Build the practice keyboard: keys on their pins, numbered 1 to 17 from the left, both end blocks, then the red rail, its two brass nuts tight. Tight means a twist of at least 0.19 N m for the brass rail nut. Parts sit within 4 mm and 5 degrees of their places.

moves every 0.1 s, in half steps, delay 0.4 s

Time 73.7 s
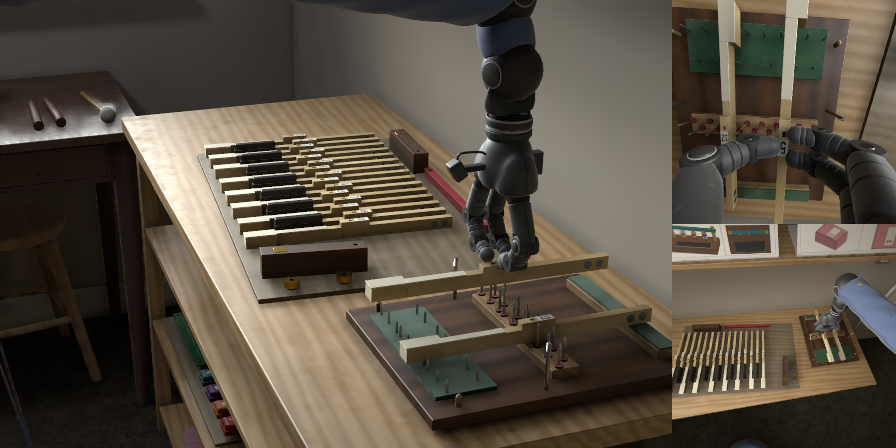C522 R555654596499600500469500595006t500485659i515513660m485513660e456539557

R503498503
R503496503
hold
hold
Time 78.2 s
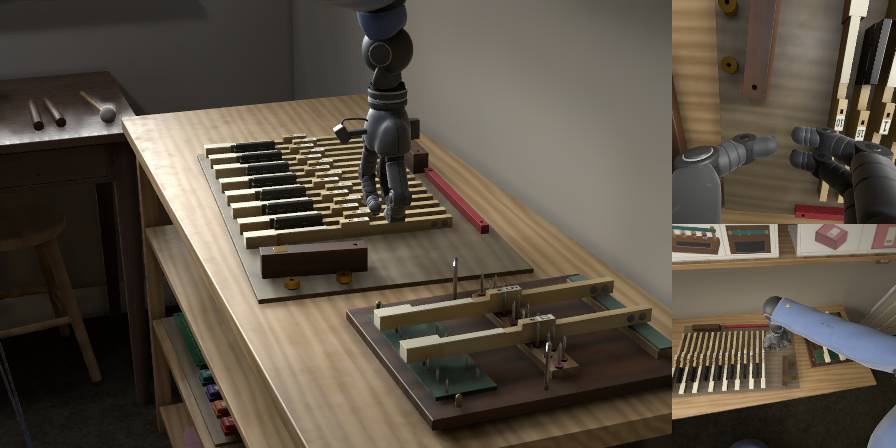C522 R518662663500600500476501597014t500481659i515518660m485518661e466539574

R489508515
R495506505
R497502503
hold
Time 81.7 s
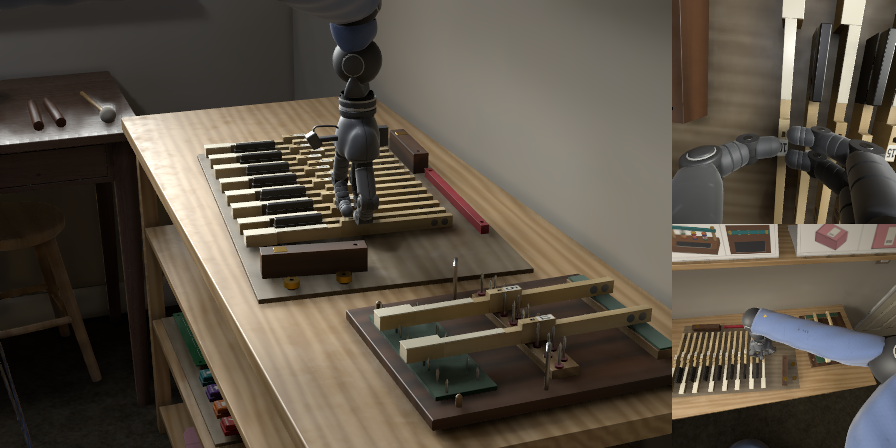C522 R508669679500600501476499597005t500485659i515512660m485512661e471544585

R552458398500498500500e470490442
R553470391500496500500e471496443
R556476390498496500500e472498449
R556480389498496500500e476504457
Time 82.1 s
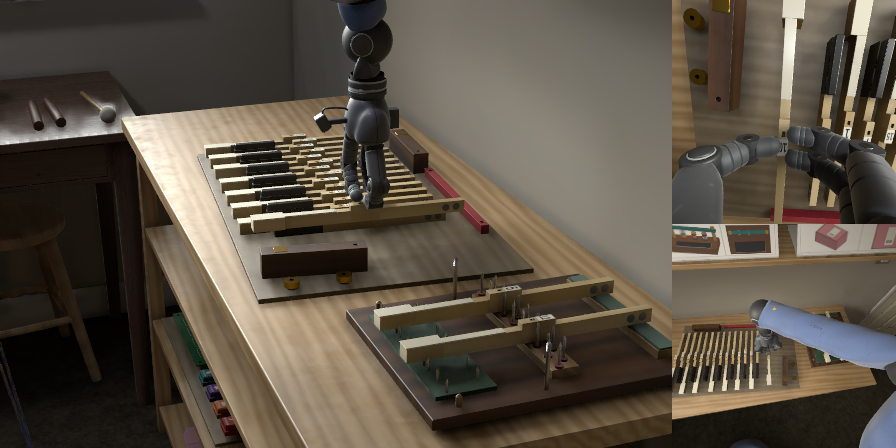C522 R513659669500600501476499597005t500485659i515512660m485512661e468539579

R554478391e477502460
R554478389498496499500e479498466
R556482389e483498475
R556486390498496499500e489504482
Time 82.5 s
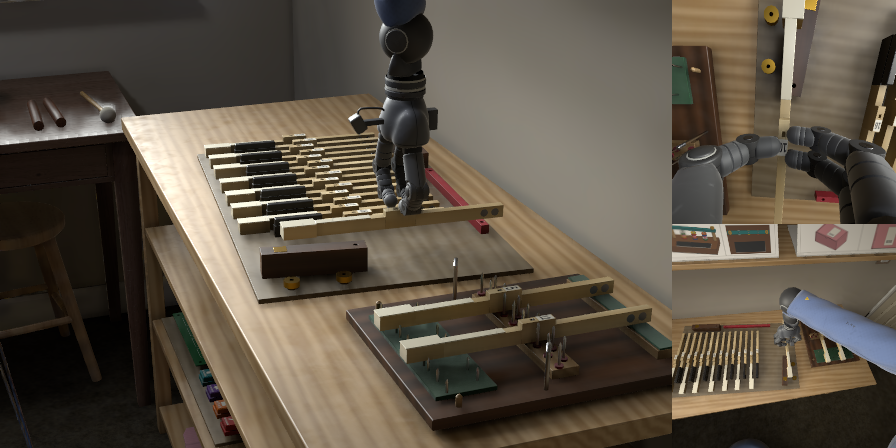C522 R528653642499600501473498596005t500485659i515512660m485512661e459537563

R556492390498496499500e495510489
R556498389500496498500e499510494
R554504391e505512503
R550504398498498499500e511514512
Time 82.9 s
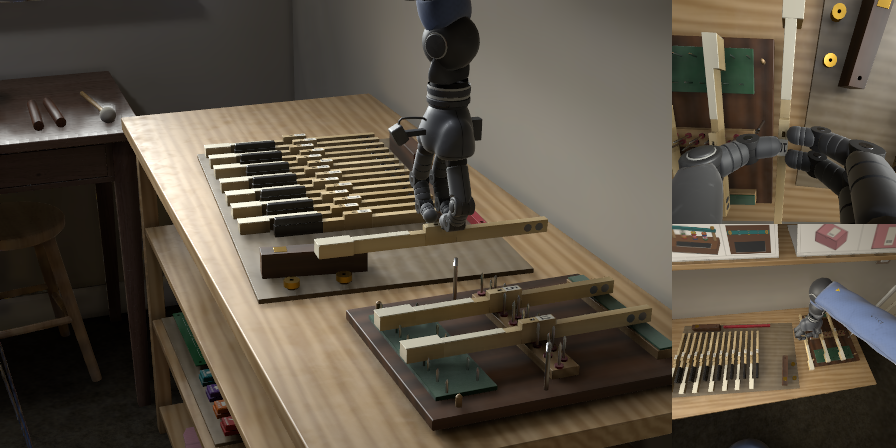C522 R539650620499600501471498596005t500485659i515512660m485512661e456536557

R543504417e515514517
R531504436
R521504455
R512506474
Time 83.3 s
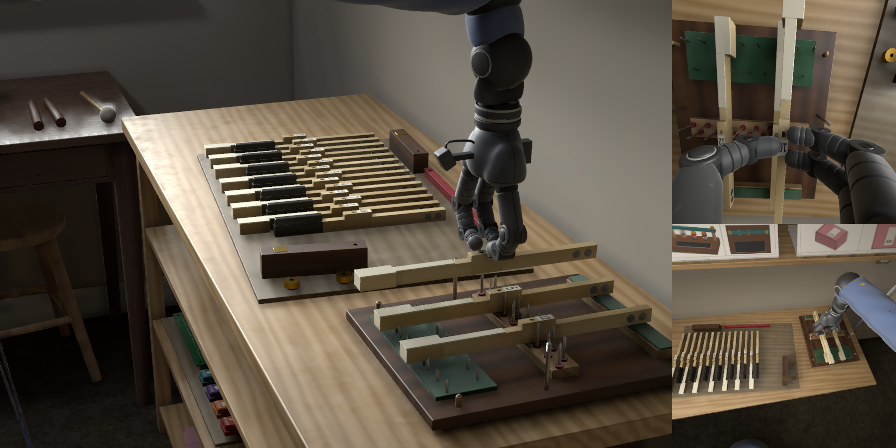C522 R554651592498600502468498595005t500485659i515512660m485512661e455538555

R505506488
R501504496
hold
hold
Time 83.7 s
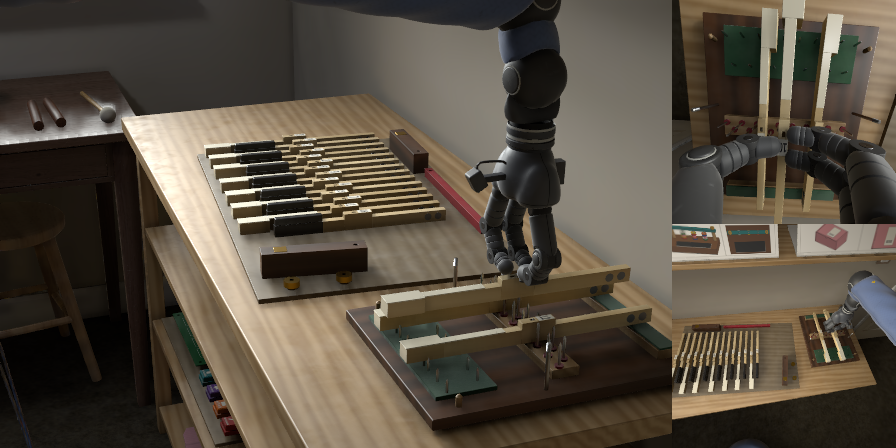C522 R559652581499600501468498595005t500485659i515512660m485512661e456539556

hold
hold
hold
hold
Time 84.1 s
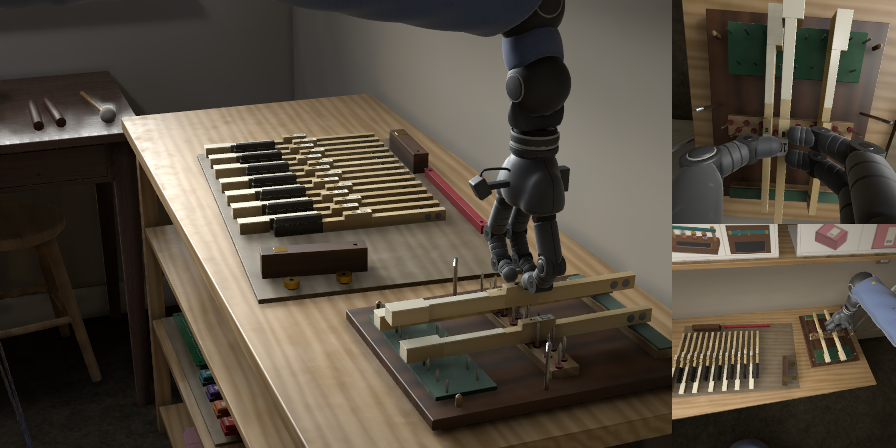C522 R560654580499600501468499595005t500485659i515512660m485512661e456540557

hold
R499498502500500498500
R503500503497502497500
R505500505497502495500
R508500506497500495500
R505498505
R503496505500500498500
R501496504
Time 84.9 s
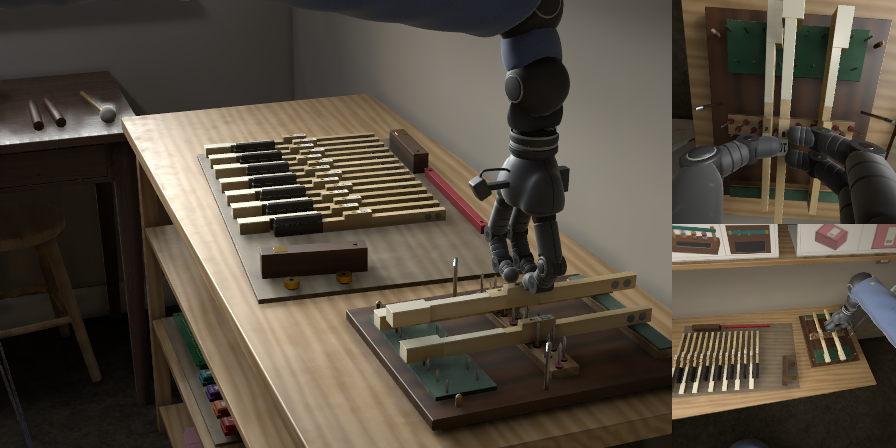C522 R561654580500600500469500595005t500485659i515512660m485512661e456540557

hold
hold
R498496500
R498498500
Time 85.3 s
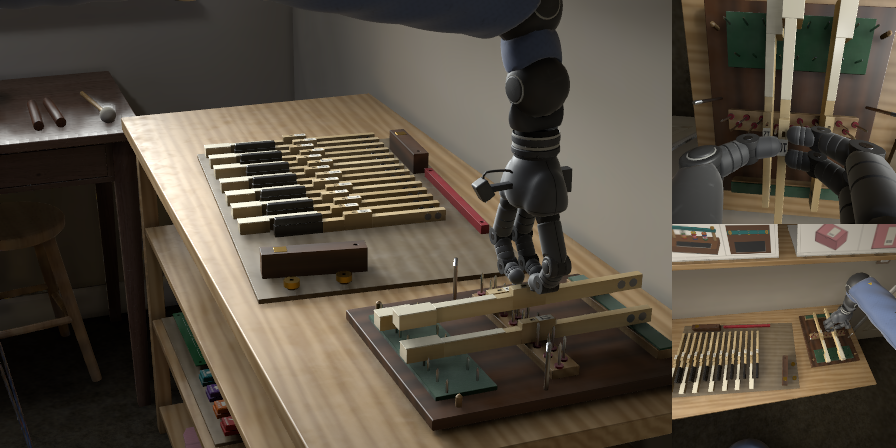C522 R563655581503600498469502595005t500485659i515512660m485512661e457541557

R496502501
R496506501
R496510501
R496514501
R496514501
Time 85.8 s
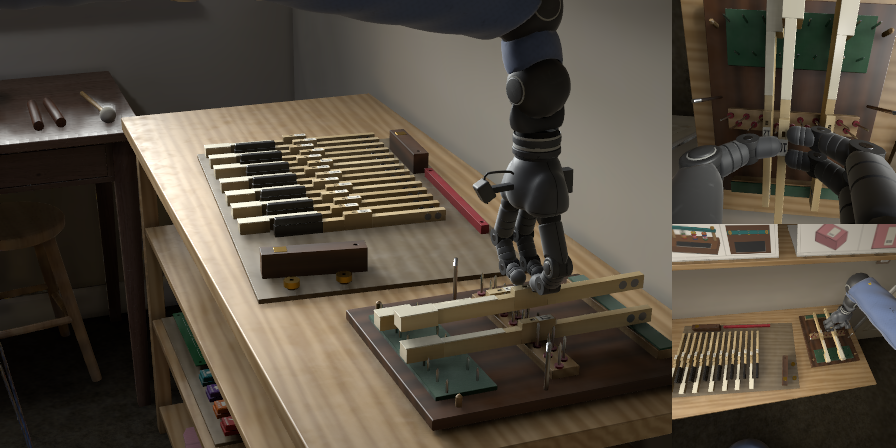C522 R563656581503600498469502595005t500485659i515512660m485512661e457541558

R499514502
R499512502
R499510502
R496508501t500507496i500496498m500495498
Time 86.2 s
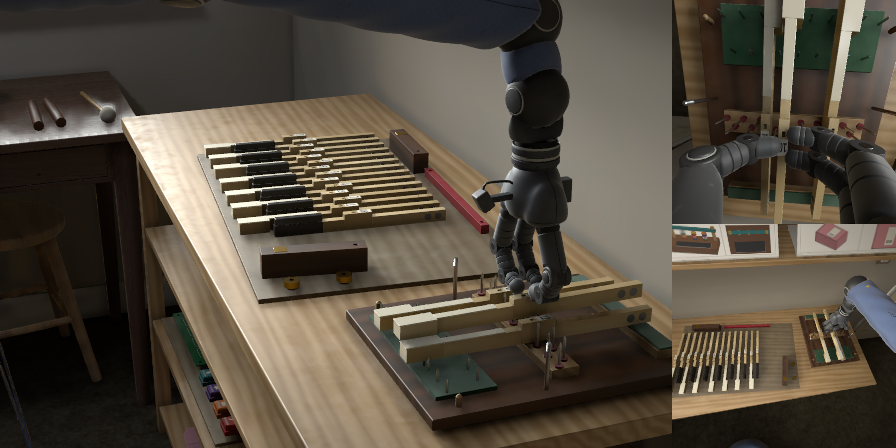C522 R563660581503600498469502595005t500485659i515512660m485512661e457543558

Rt500502499i500499499m500498499
Rt500499500i500501500m500501500
Rt500497500i500502500m500502500
Rt500496500i500504500m500504500
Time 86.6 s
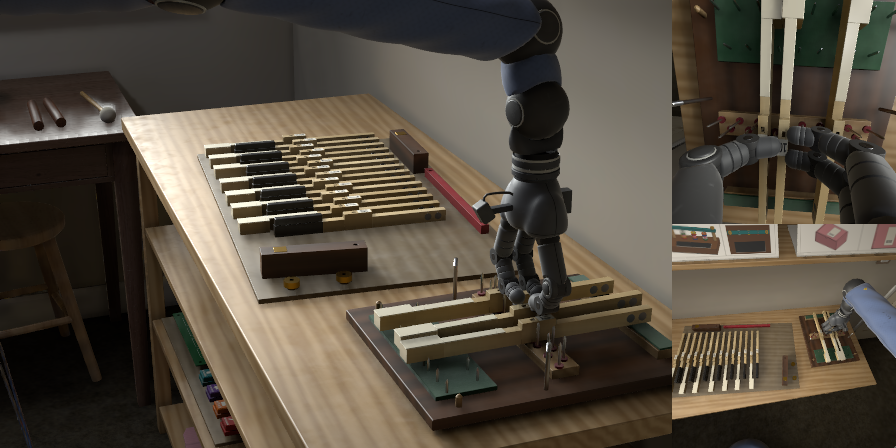C522 R563663581503600498469502595005t500485659i515512660m485512661e458545558

Rt500495500i500504500m500505500
Rt500498500i500504500
Rt500499500i500502500
hold
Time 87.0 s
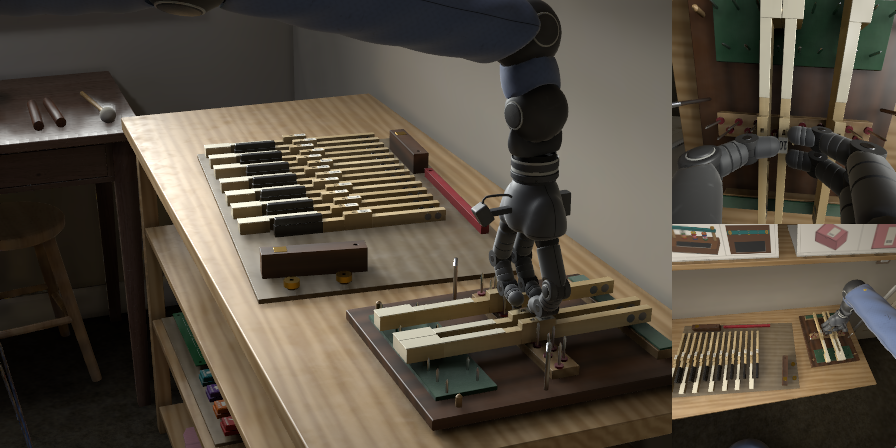C522 R563663581503600498469503595010t500482659i515514660m485514661e458545558

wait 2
R497484503
R492472510
R482472534t500501500e502484508
R469480557e501488506
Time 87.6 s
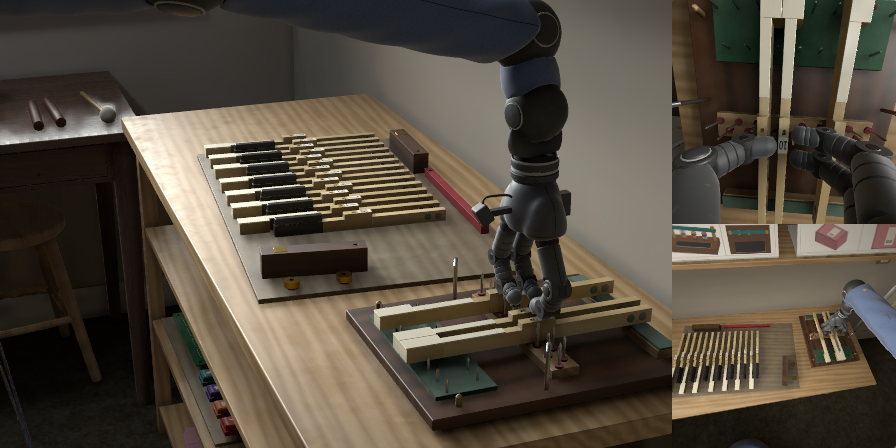C522 R563663581503600498469502595015t500480659i515518660m485518661e458545558

R457482583e501492504
R446486605500502502500
R443486614
R441492614500504502500
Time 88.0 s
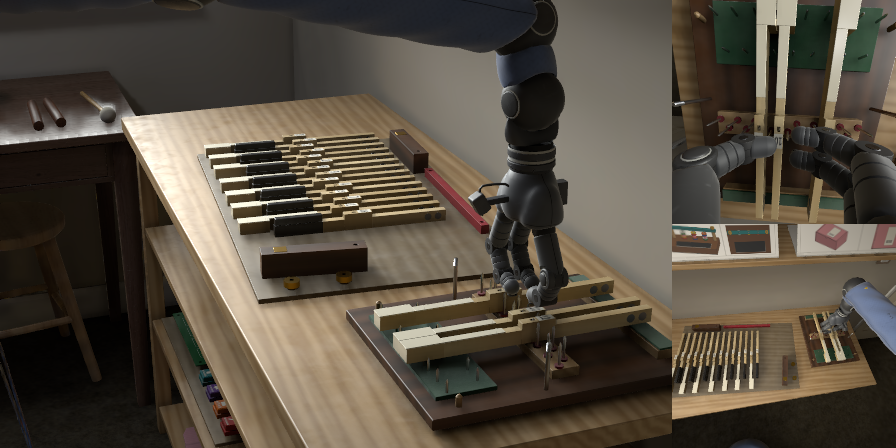C522 R561660584503600498469502595015t500480659i515518660m485518661e457542557

R442496618503504503500e517500527
R442502618503504503500e521500534
R442506618e521504534
R440510619502502501500e525508539
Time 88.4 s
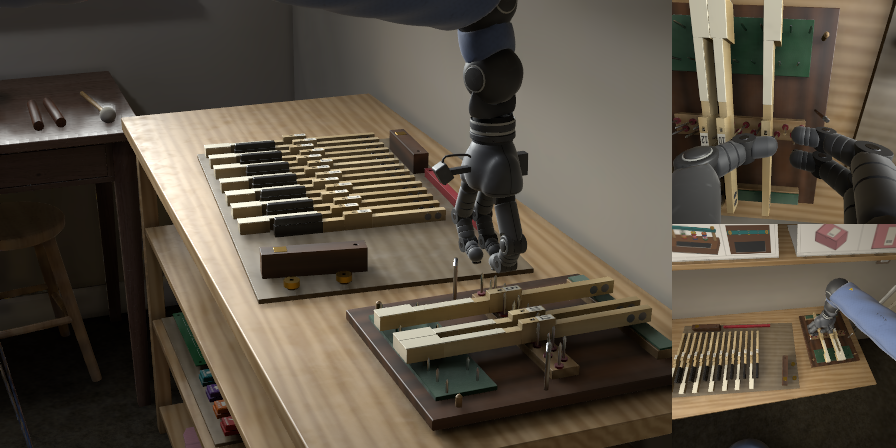C522 R551657606503600498470503595015t500481659i515518660m485518661e456540557

R440510619503504503500e526508543
R441512614503504503500e527508547
R441512616e528508553
R442510618502502501500e530510558
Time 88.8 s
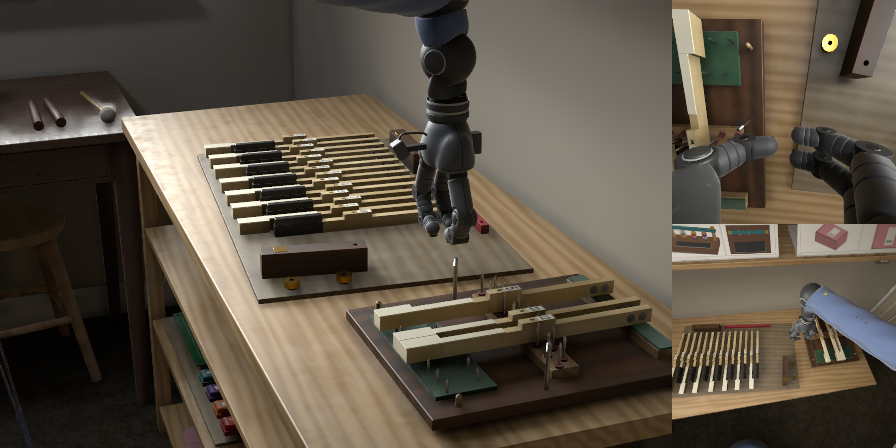C522 R538658631502600498473502596015t500481659i515518660m485518661e460539563

R443510614502504501500e531516562
R445508607e529516563
R453508591e522510554
R463508572e518512545
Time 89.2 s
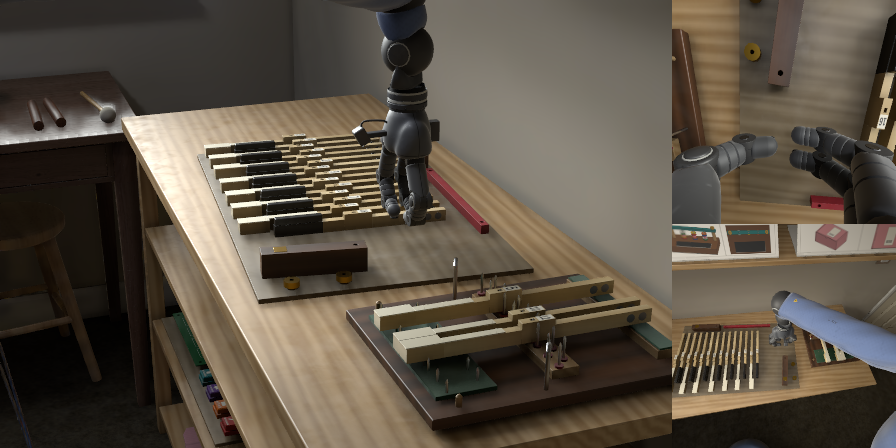C522 R525661657501600499475501597015t500481659i515518660m485518661e466539574

R476506550e512512530
R483508531e507508521
R489508515e504510509
R495504505
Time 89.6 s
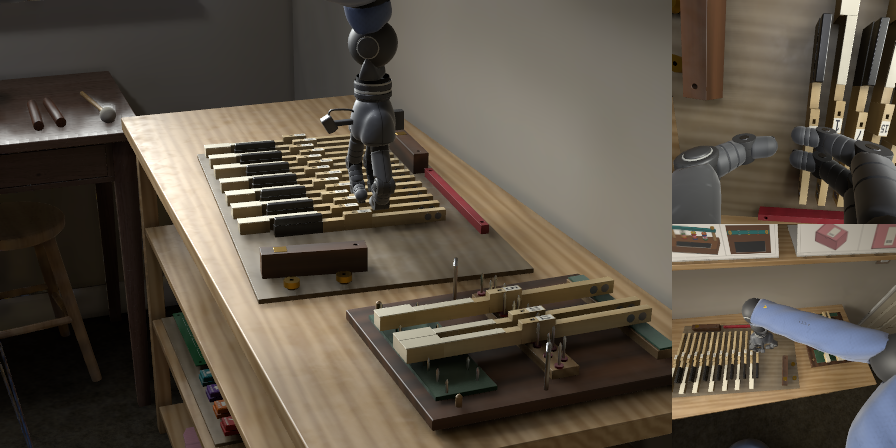C522 R513663680500600500477500597015t500481659i515518660m485518661e472541588

hold
hold
hold
hold
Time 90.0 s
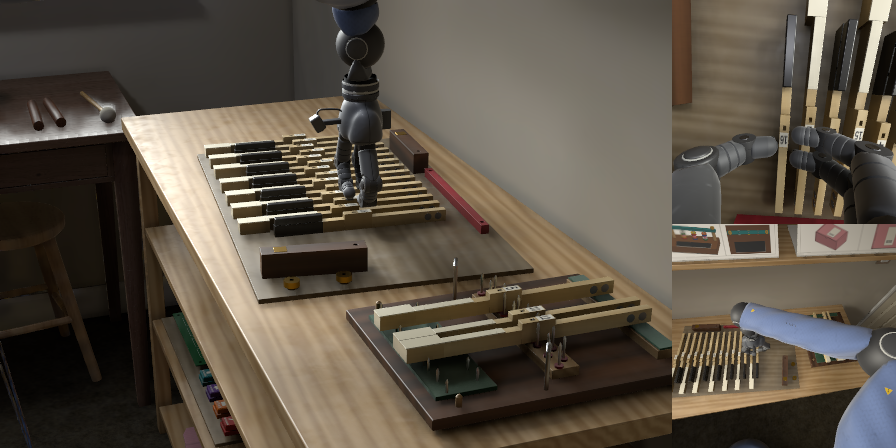C522 R510666688500600500476500597015t500481659i515518660m485518661e474542593

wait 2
R498502500
R498506500
R498512500
R496514501
R496512501
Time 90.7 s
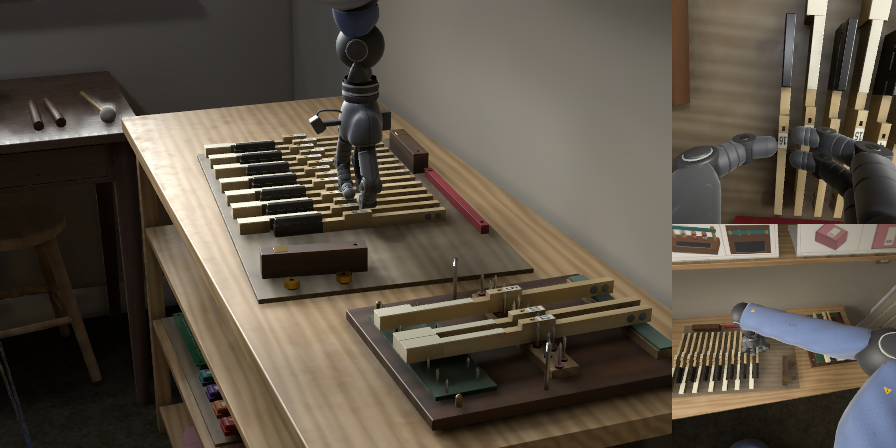C522 R510666688500600501476499597015t500481659i515518660m485518661e474542593

R498506500
R498502500
hold
Rt500504500i500496500m500495500
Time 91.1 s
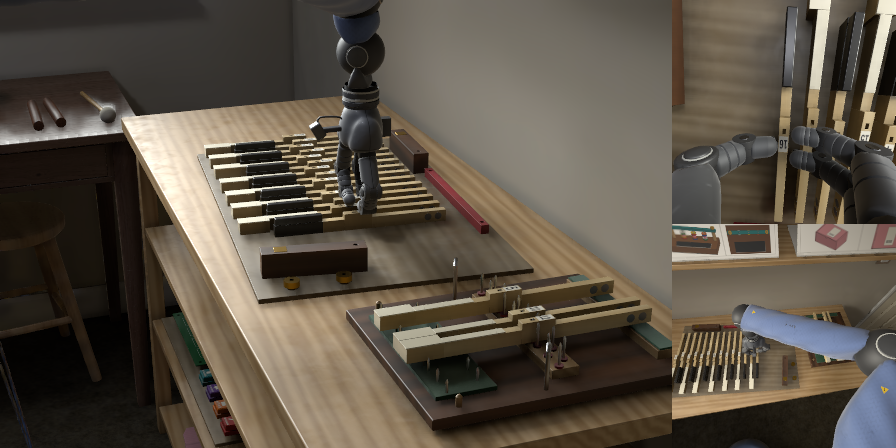C522 R510669688500600500476500597015t500481659i515518660m485518661e474544593

Rt500505499i500495500m500494499
Rt500505500i500495500m500494500
Rt500504500i500495500m500494500
Rt500499499i500499499m500499499
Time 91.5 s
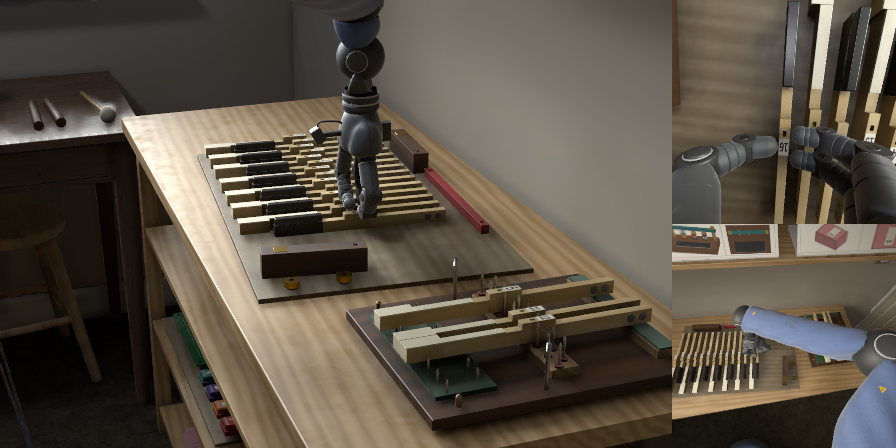C522 R510670688500600501476499597014t500481659i515517660m485518661e474545593

Rt500502497i500498498m500497497
Rt500505496i500496497m500496497
Rt500507496i500495497m500495497
hold
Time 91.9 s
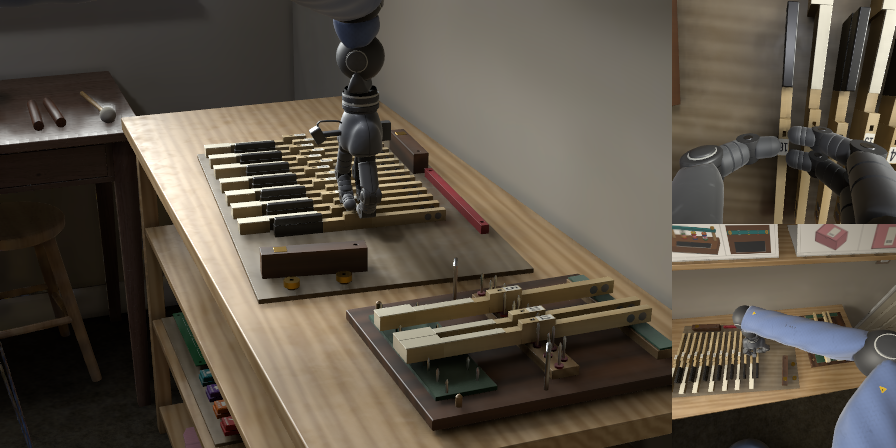C522 R510670688500600501476499597006t500485660i515513661m485513661e474545593

Rt500508496m500494497
hold
hold
R496488501
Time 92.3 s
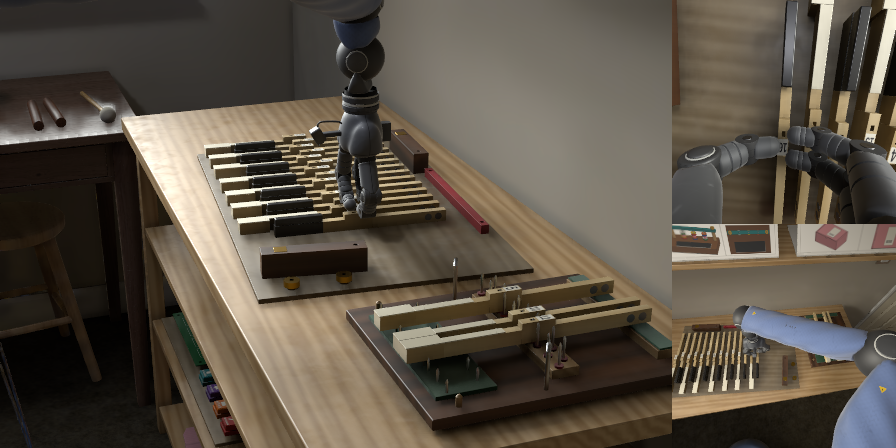C522 R510670688500600501476499597006t500484659i515513660m485513660e474545593

R498476499
R505464486
R512456468
R526458440e482482455
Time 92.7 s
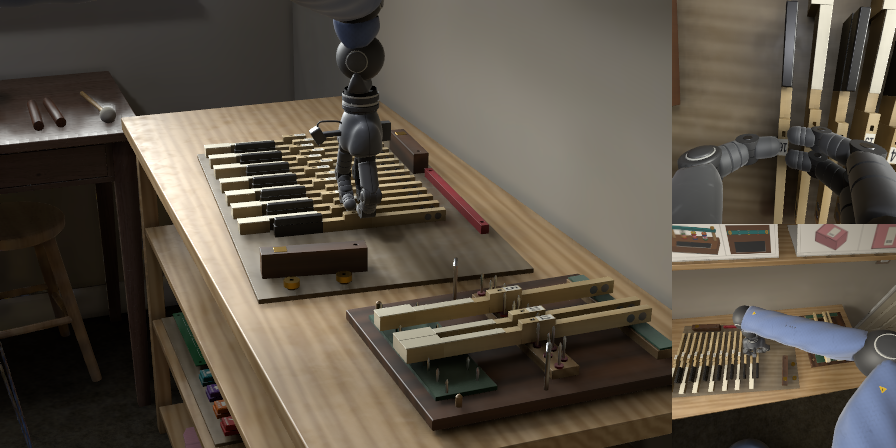C522 R510670688500600501476499597006t500484659i515513660m485513660e474545593

R536464414e474480439
R543466396500498500500e470486433
R548466389e471494435
R549470386498498500500e469494436
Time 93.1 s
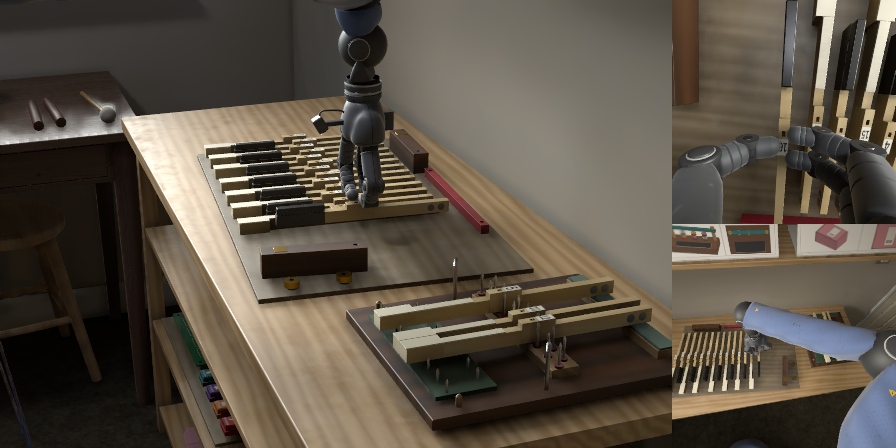C522 R511664684500600501476499597006t500484659i515513660m485513660e472542589

R547476387498498500500e471498443
R550476388500498500500e472500449
R549476386498496500500e474498455
R547478385498496499500e478500462
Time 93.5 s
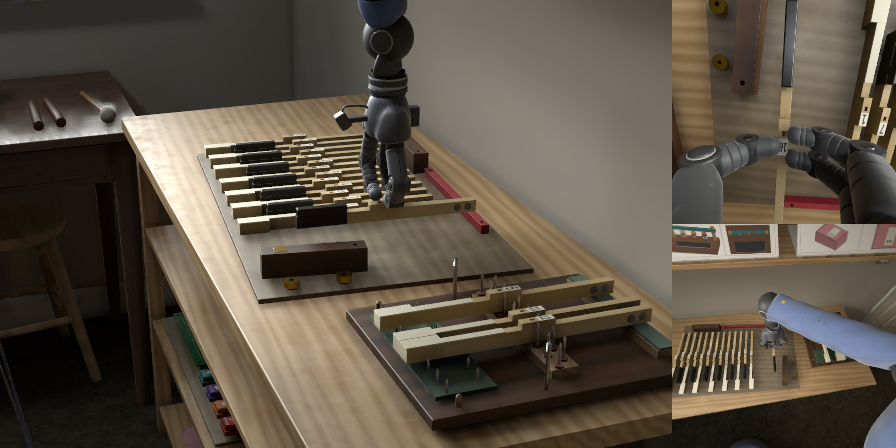C522 R521657663500600501475499597006t500484659i515513660m485513660e466538575

R547478387e479500466
R547484387498498499500e485506475
R549490386498496499500e489506482
R549496386e493508487
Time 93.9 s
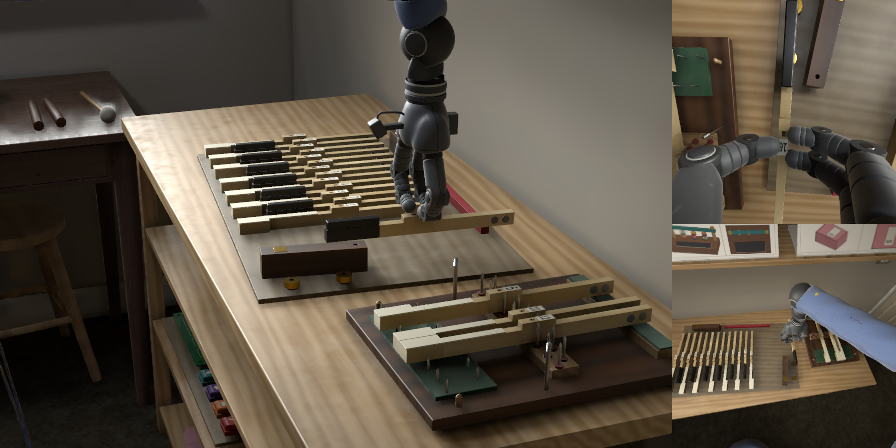C522 R532652637499600501473498596006t500484659i515513660m485513660e459537562

R549498384498498499500e499510494
R547502385498496499500e504514501
R547502387e511516510
R548502389e515518517
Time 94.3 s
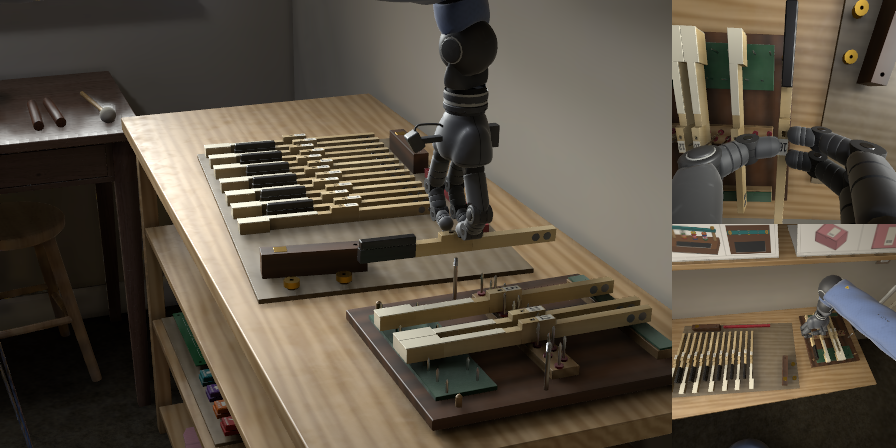C522 R544650611499600501471499596006t500484659i515513660m485513660e454537555

R545500395e522514527
R538500414
R529500435
R520504456
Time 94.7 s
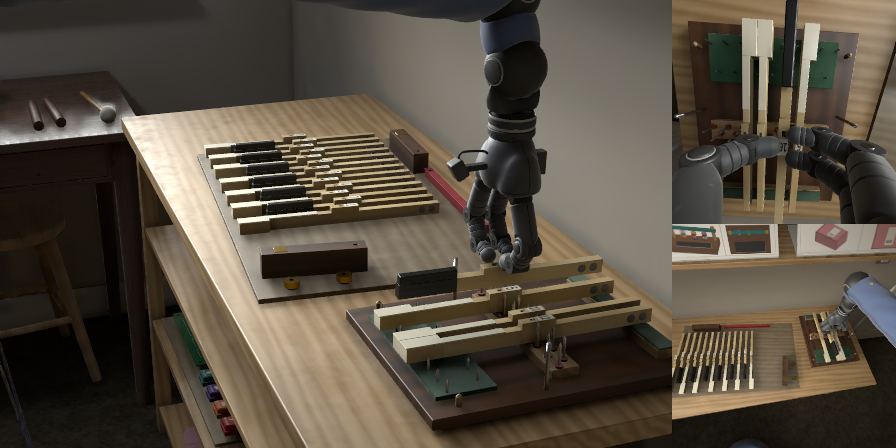C522 R555651585499600501469498595006t500484659i515513660m485513660e454539554

R511506472
R502506485
R499502496
hold
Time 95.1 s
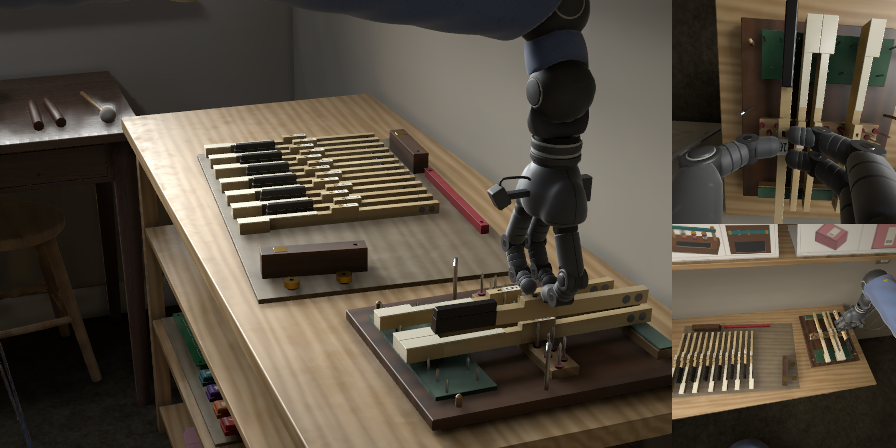C522 R564652564499600501469498595006t500484659i515513660m485513660e457541558

hold
hold
hold
hold
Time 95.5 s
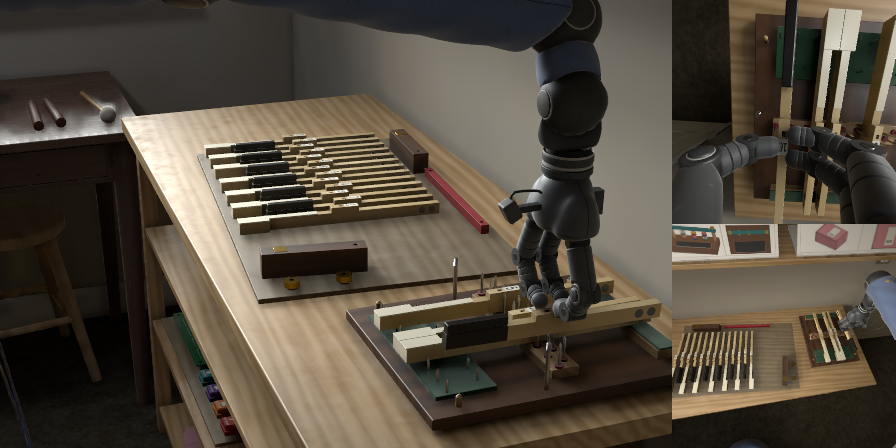C522 R566654560499600501469499595006t500484659i515513660m485513660e459543560

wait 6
R499496502
R503498503500500498500
R510500506495500495500
R515500509492500492500
R516498512t500508494i500495498
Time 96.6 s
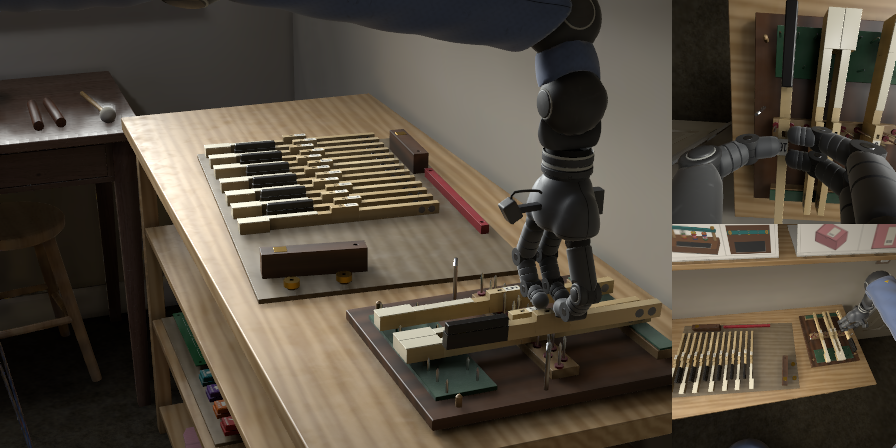C522 R567654560499600500469500595006t500484659i515513660m485513660e459543560

R515496509499500496500
R510496508
R503496503
R500496502
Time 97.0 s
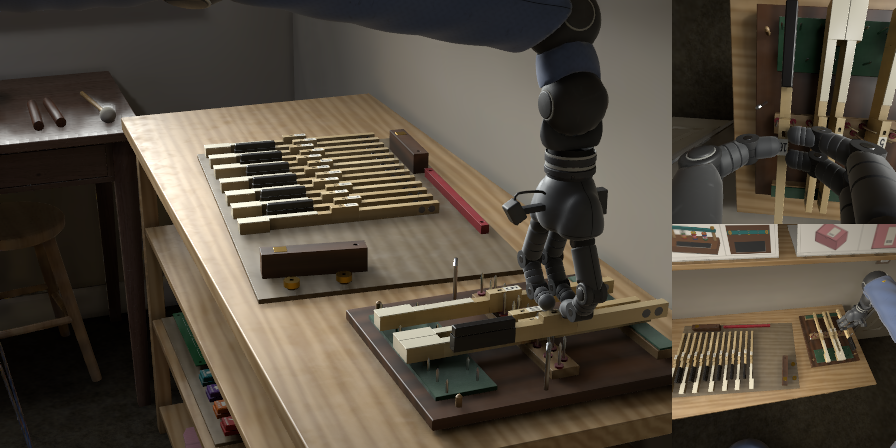C522 R569655561502600497469504595006t500484659i515513660m485513660e459543560

hold
hold
hold
R496498501
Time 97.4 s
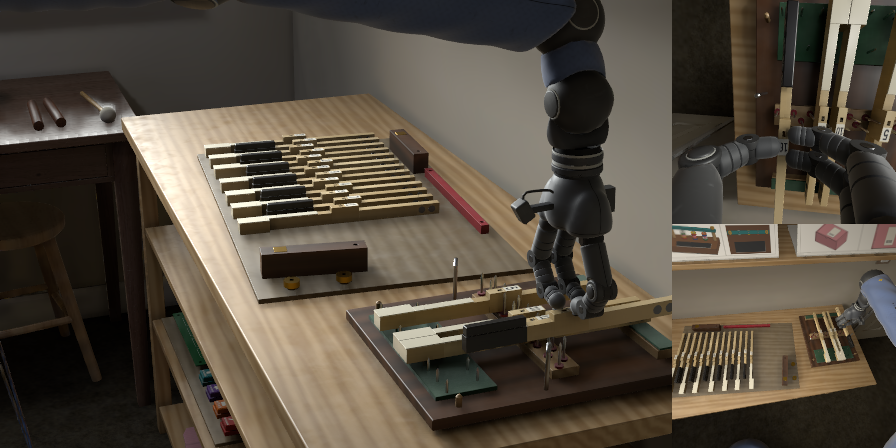C522 R572655562504600497469504595006t500485658i515513660m485513661e461544563

R496502501
R496506501
R497510503
R497512503
R496520499
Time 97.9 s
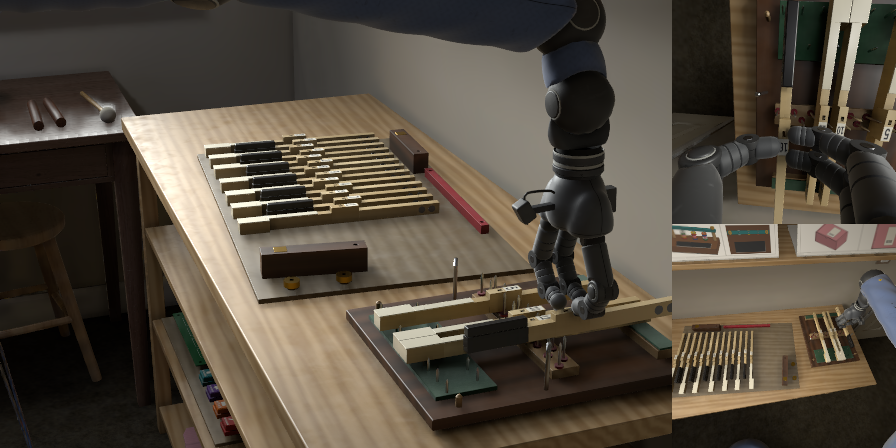C522 R573655562504600497469504595006t500485658i515513660m485513661e461544563

R495526497
R495532497t500507497i500493498
R495534495
R492534494t500506498i500495501m500495498
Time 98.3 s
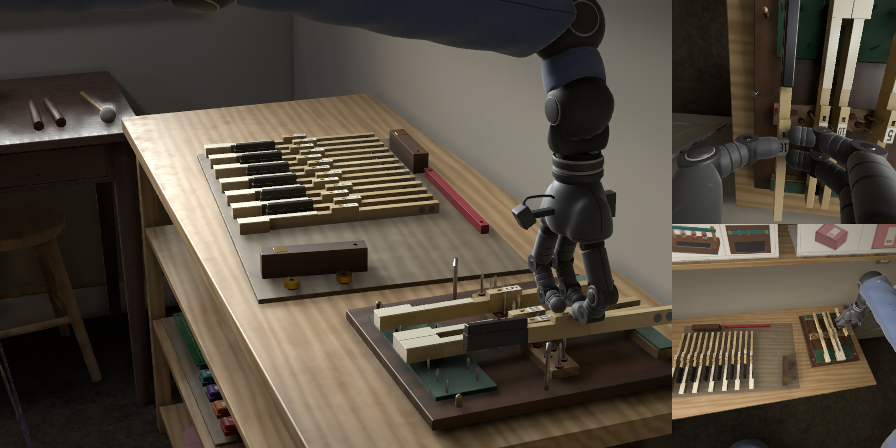C522 R573657563504600497469504595006t500485658i515513659m485513661e462545564

Rt500503499i500498500m500499501
R491518498t500501500i500501499m500501502
Rt500499499i500502498m500502500
Rt500499500
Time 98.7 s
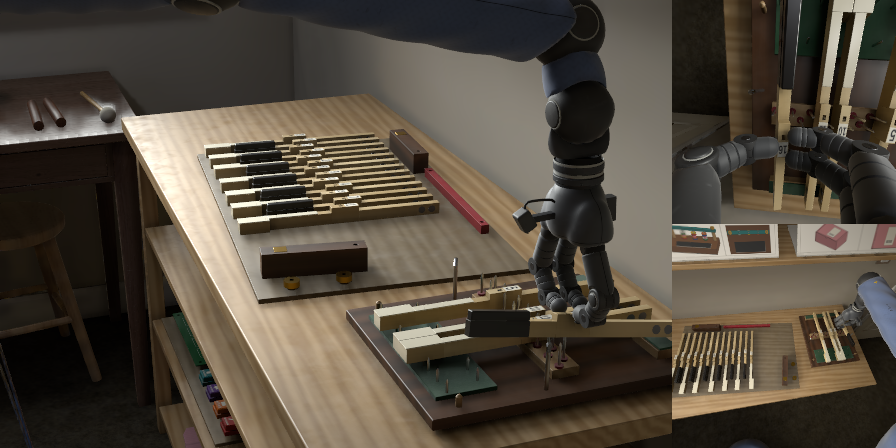C522 R573659563504600497469504595008t500483658i515513657m485512659e463547565

R495494503
hold
hold
Ri500500501m500502500
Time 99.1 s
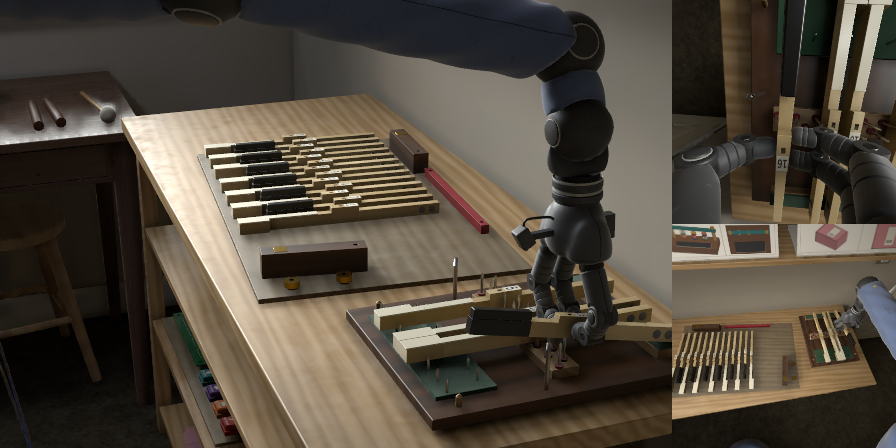C522 R573663562504600497469504595011t500482658i515515658m485515660e462549564

Ri500501502
hold
Ri500501501
R496496501501500504500t500500501i500501501
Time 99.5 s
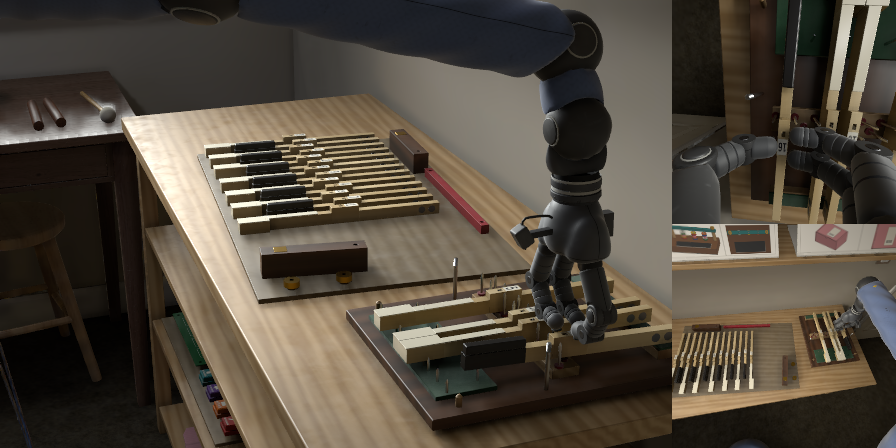C522 R573663562504600497469504595012t500481658i515515657m485515660e462548563

R496496499504502507500
R498498500504504509500
R498496500504504507500
hold
R494496501500500502500
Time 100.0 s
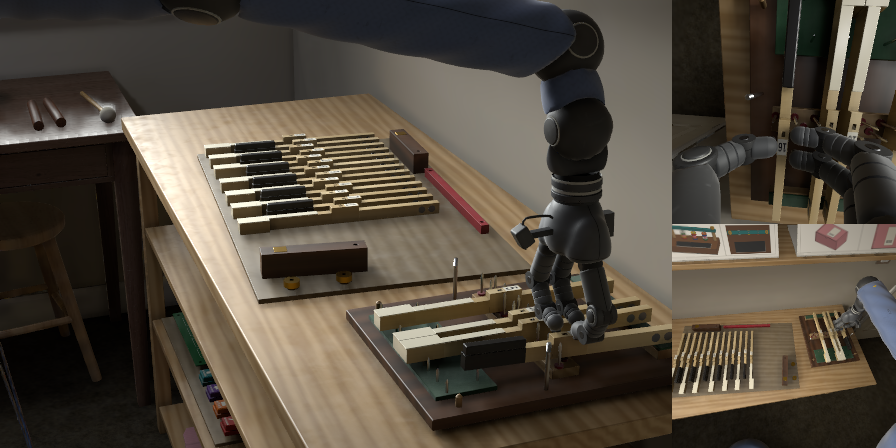C522 R573663562503600497469504595013t500481658i515517659m485517660e463549565

hold
Rt500505500i500495500m500495500
hold
Rt500505500i500495500m500495500
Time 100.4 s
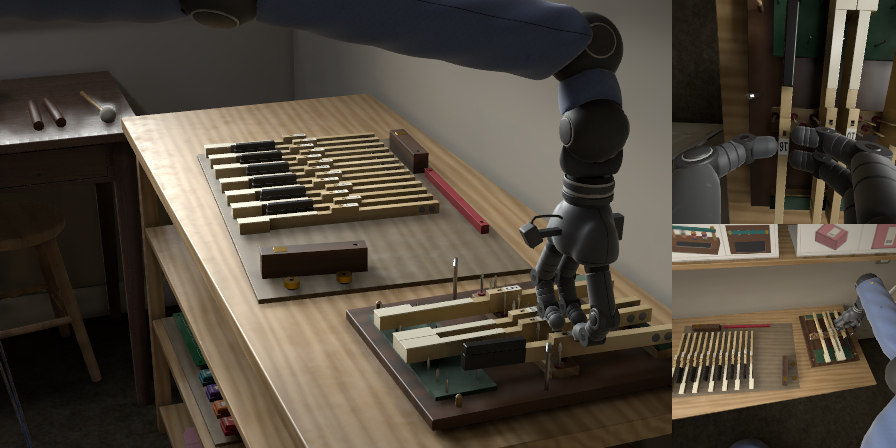C522 R573663562498600500471499596014t500481659i515517660m485517660e466551571

Rt500499500i500495500m500495500
Rt500501498i500499499m500499499
Rt500504497i500498498m500498498
Rt500508495i500496497m500496497
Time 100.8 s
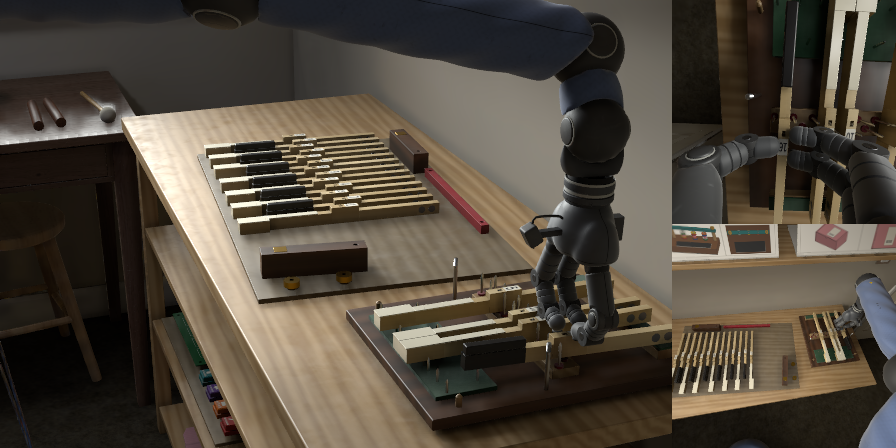C522 R573663562497600500471499596007t500484659i515514660m485514660e467552572

hold
Rt500508496i500494497m500494497
hold
hold
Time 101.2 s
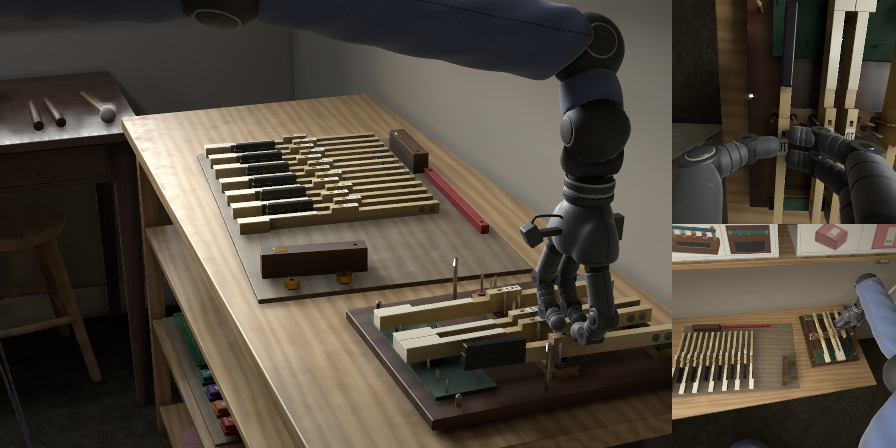C522 R573663562497600500471499596006t500484659i515513660m485513660e467552572

hold
hold
R494496500
hold
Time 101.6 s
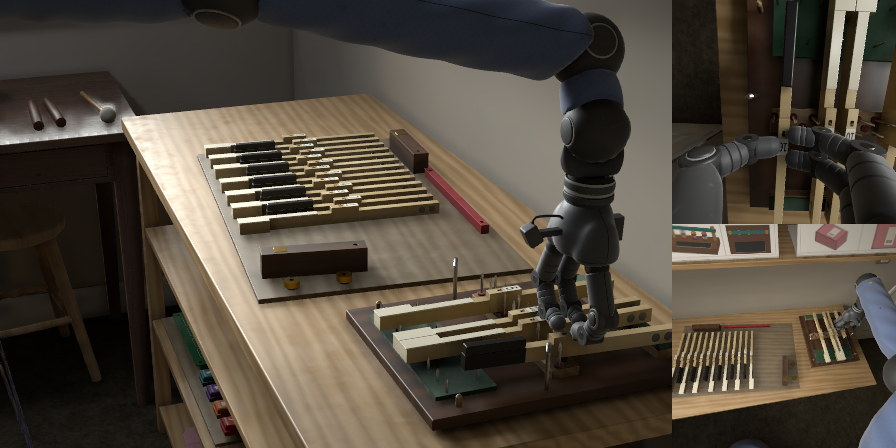C522 R573663562497600500471499596006t500484659i515513660m485513660e467552572

hold
R494492501
R494488501
R494482501500498498500
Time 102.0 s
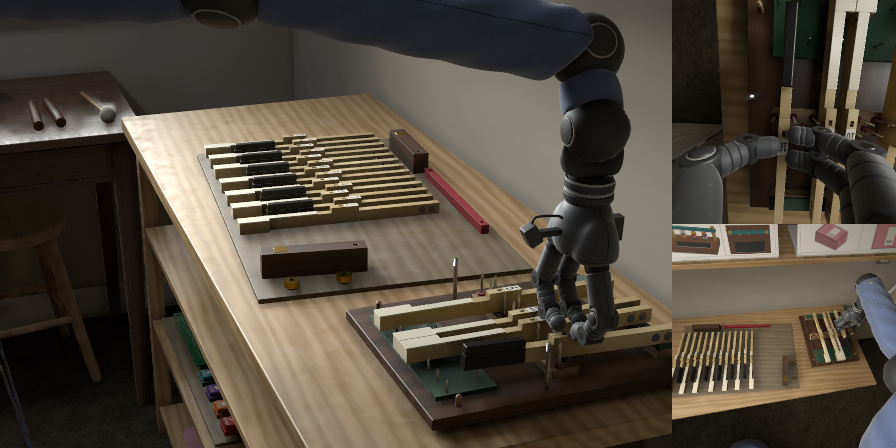C522 R573663562497600500471499596006t500484659i515513660m485513660e467551572

R494478501
R494476501500498498500
R494476501501498498500
R494476501
R494478501500498498500
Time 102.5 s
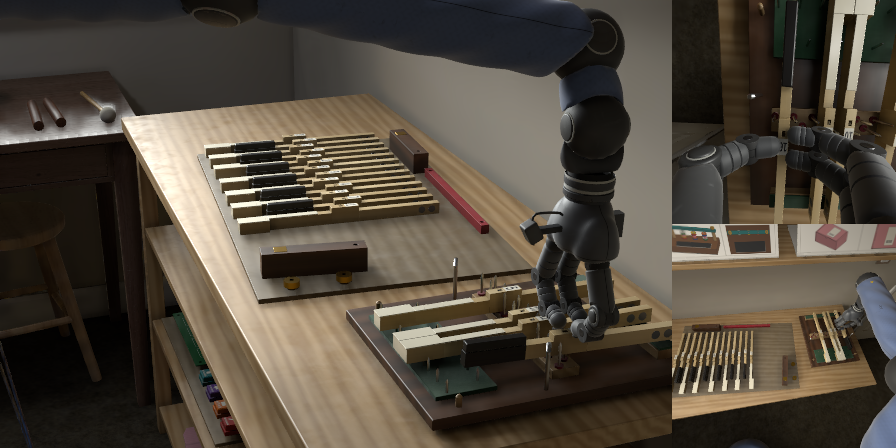C522 R573662562498600500470499595006t500485659i515513660m485513660e466550571

R495482503
R497484503
hold
hold
